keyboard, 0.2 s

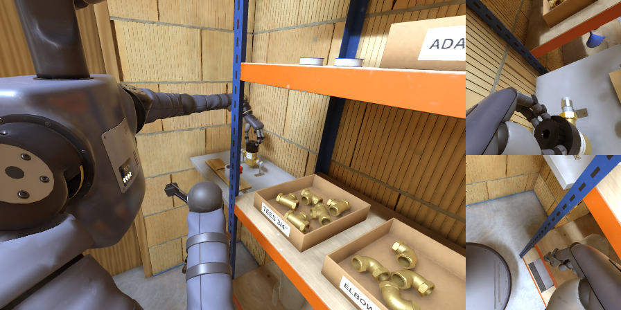R -70 472 405, -29 92 -26, 44 36 82, 96, tips 15 -12 123, 21 106 124, 4 106 125, -13 107 122, -28 104 102. L 115 372 1029, 0 100 0, -78 0 63, 38, tips 26 -20 124, 24 -74 126, 4 -71 125, -10 -42 56, -22 -42 51. Base. Camera 1374, 1 40 92, 100 -3 0

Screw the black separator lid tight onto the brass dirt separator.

L> r5 z5 thumb 0 3 0 index 0 -3 0 middle 0 -3 0
